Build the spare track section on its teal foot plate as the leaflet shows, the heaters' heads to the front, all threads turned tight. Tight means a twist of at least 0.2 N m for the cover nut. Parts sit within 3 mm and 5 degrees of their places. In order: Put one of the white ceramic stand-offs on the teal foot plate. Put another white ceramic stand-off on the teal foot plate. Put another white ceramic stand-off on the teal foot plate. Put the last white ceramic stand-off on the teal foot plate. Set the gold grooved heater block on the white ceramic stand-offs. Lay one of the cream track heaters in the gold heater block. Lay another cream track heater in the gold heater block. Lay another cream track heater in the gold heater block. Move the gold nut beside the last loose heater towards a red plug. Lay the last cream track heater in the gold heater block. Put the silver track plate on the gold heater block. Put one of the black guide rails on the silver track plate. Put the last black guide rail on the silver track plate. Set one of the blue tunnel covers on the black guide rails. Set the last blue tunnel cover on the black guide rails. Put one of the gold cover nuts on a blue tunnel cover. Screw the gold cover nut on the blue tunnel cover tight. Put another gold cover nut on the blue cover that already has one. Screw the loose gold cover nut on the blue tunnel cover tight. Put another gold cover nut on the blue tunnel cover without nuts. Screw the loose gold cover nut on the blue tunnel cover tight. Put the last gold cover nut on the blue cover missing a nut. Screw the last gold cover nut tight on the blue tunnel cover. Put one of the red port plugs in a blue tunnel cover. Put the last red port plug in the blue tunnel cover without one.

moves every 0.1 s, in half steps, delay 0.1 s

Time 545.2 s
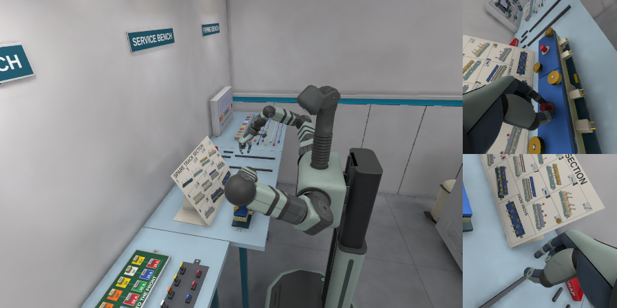C528 R511671570500600499402500480012t513522604i513556605m506536562r492534556e597635583 L504687480499600501525501403004t513473604i513448604m506464558r492466551e500607394

L501496496t500506501m500500502r500500502
L501484496t500505501
L503474499t500501500m500500502
L503470499t500498500i500501500
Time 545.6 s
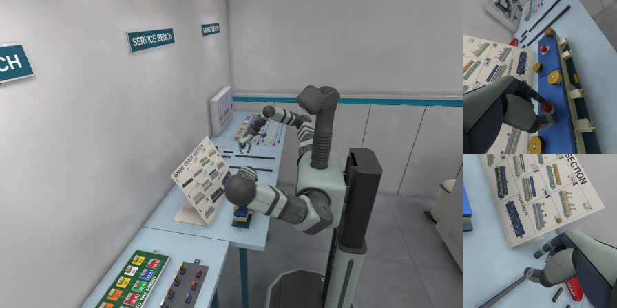C528 R511671570500600499402500480012t513522604i513556605m506536562r492534556e597635583 L504685480499600500525500403015t512481605i512442605m506464560r492466556e501605394

L501476498
Lm500499501
Li500501500
hold
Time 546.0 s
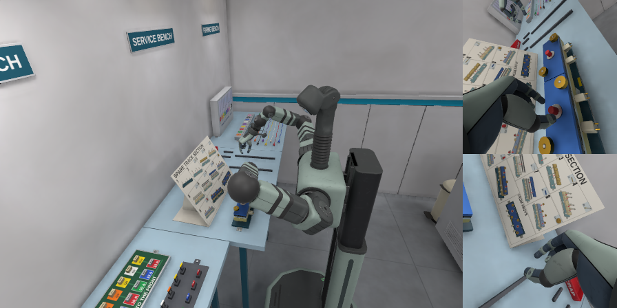C528 R511671570500600499402500480012t513522604i513556605m506536562r492534556e597635583 L504682480499600500525500403013t512479605i512443605m506464562r492466556e503603393

hold
L503492499t500496500i500503500
L501488498t500494500i500505500e499502497
L501490498t500494500
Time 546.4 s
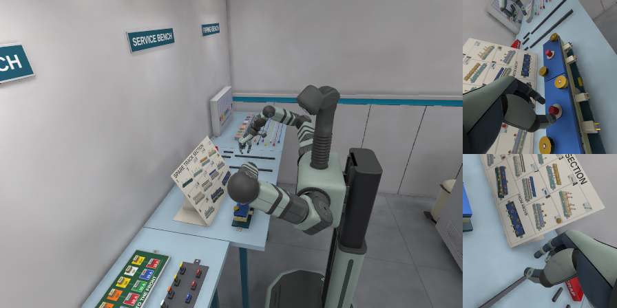C528 R511671570500600499402500480012t513522604i513556605m506536562r492534556e597635583 L504681480499600500525500403010t513477605i512444605m506463562r492466556e503603393

L501498496499500497500t500494500i501505500
Lt500494500i501505500
L501500498500500500500t500494500i501505500
Lt500494500i500505500
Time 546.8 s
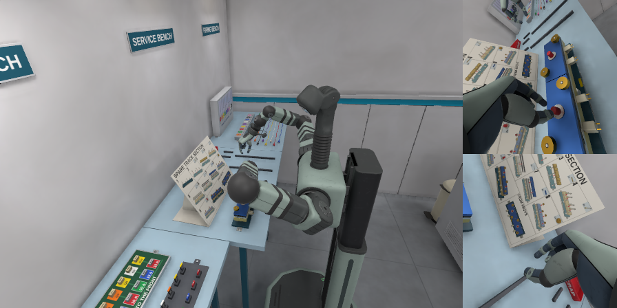C528 R511671570500600499402500480012t513522604i513556605m506536562r492534556e597635583 L503680480500600500525500403001t513470605i513450605m506463562r492466556e503603392

Lt500495500i500505500
Li501505500
Lt500494498i501504498
Lt501491497i502509497m500500498r500500498
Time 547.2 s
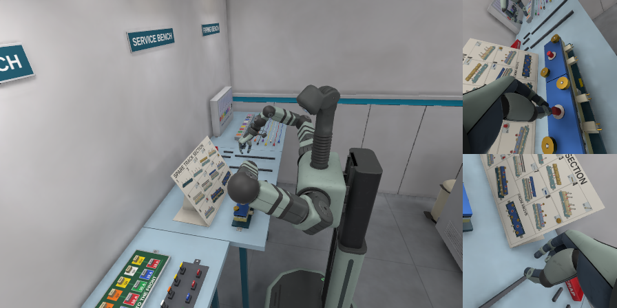C528 R511671570500600499402500480012t513522604i513556605m506536562r492534556e597635583 L503680480500600500525500403000t513465605i514454606m506463562r492466556e503603392

Lt501493498i501506498m500500497
Lt500495498i500505498r500500497
Lm500500497
L503504497r500500498
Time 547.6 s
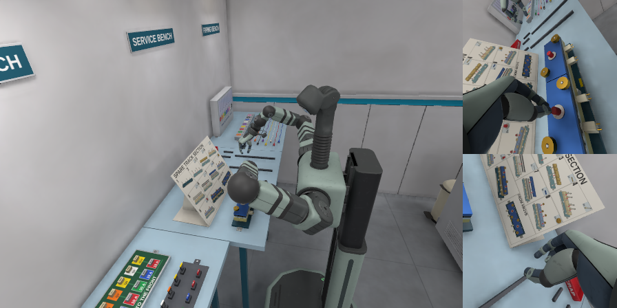C528 R511671570500600499402500480012t513522604i513556605m506536562r492534556e597635583 L503680480500600500525500403000t512464605i514455606m506463559r492466553e503603392

L503512497502500501500i501505499r500499498
L503518497
L503518497t501496498
L503516497i501505498
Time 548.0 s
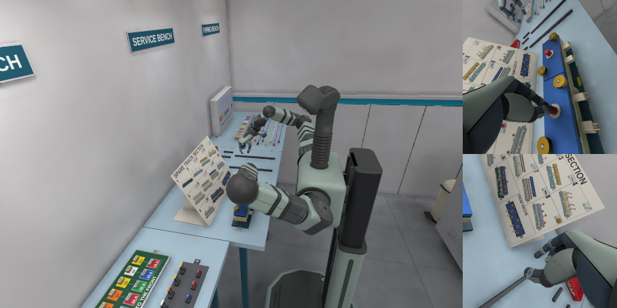C528 R511671570500600499402500480012t513522604i513556605m506536562r492534556e597635583 L504683480500600501525501403000t512464604i514455606m506463558r492465551e502605393

L501520496t501493498i501507498
L501522496t502487496i502511495m500500499r500500499
Lt502486496i502512495m500500497r500499498
L499512497t503486496i502513495
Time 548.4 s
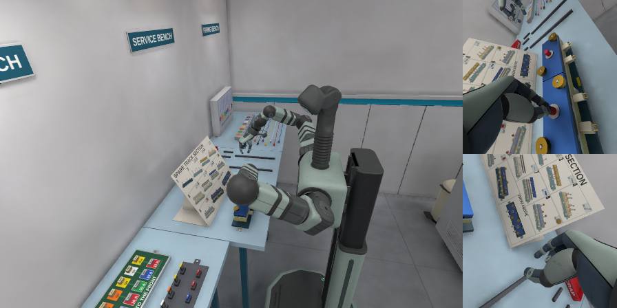C528 R511671570500600500402500480012t513522604i513556605m506536562r492534556e597635583 L504683480499600501525502403000t511463604i514455606m506463556r492465550e501605393

L499494497m500500498r500500498
L499476497m500499498r500499498
L501460498t502491496i501511496
L506466496t502492496i500510496
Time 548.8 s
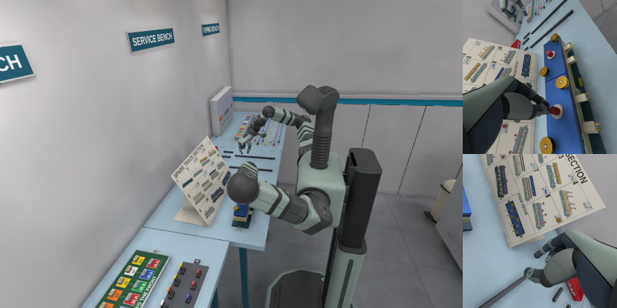C528 R510671571500600499402500480012t513522604i513556605m506536562r492534556e597635583 L503679480500600500525500403000t511462605i515455606m506462554r492464547e504603392

L506484496i501510496r500501500
Lt503489496i502512495
Li502512495
Lr500499500
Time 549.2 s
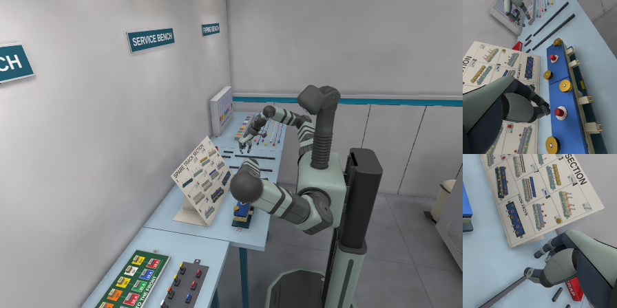C528 R511671570500600499402500480012t513522604i513556605m506536562r492534556e597635583 L504677480500600500525500403000t511463604i514456605m506462553r492465547e504602391

L496496483t503491497i502508497m500500501r500500501
L489490462500502500500t502504499i500497500m500501504r500501504
L476484433500506500500t502516500i499485501m499500506r500502506
L465480406500508500500t501519500i498483500m500501507r500502506e523536398
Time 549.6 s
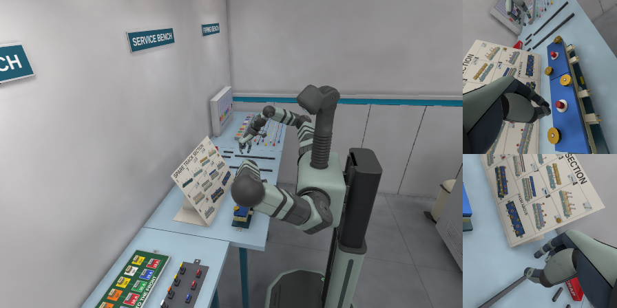C528 R511671570500600499402500480012t513522604i513556605m506536562r492534556e597635583 L502676475500600500524500403000t512465604i514454605m506463556r492465550e505602387

L460476389500510500500m500500505r500501504e537546386
L457476381500512500500m500501503e547550392
L456474383500510500500m500500501e551548410
L459474388498510499500e546544430
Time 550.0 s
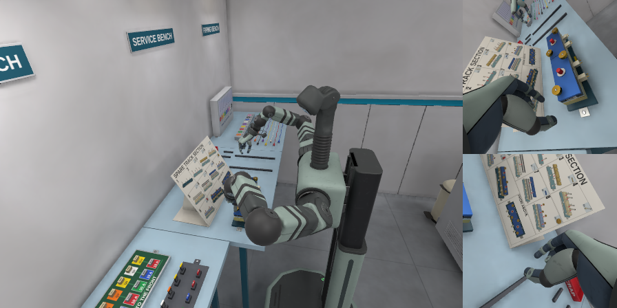C528 R511671570500600499402500480012t513522604i513556605m506536562r492534556e597635583 L491670448499600501516501401019t512482604i513439606m505464562r492467555e516614358

L466478408498508499500
L475484431498506499500t500499500i500501500
L486490458497504501500
L496494483
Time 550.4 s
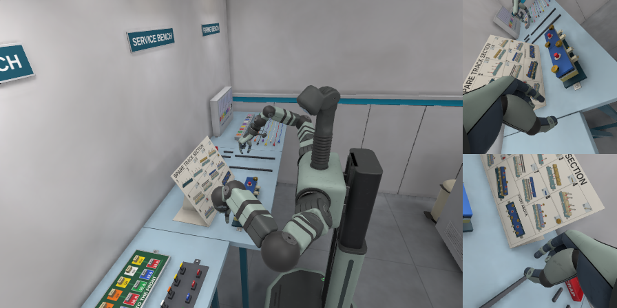C528 R511671570500600499402500480012t513522604i513556605m506536562r492534556e597635583 L485666433500600501511501401019t512482604i513439606m506463562r492467555e522620351

L501498498
hold
hold
hold
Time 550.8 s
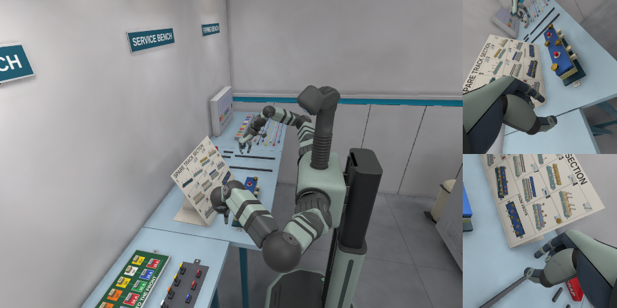C528 R511671570500600499402500480012t513522604i513556605m506536562r492534556e597635583 L485666432499600500510500401018t512482604i513439606m506463562r492466555e523620350

hold
hold
hold
hold
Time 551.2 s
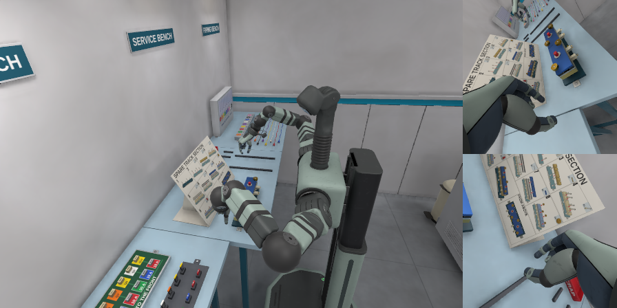C528 R511671570500600499402500480012t513522604i513556605m506536562r492534556e597635583 L485666432499600500510500401018t512482604i513439606m506463562r492467555e523620350

hold
hold
hold
hold
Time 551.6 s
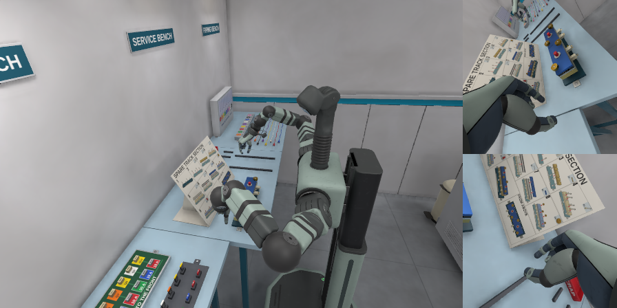C528 R511671570500600499402500480012t513522604i513556605m506536562r492534556e597635583 L485666432499600500510500401018t512482604i513439606m506463562r492467555e523620350

done
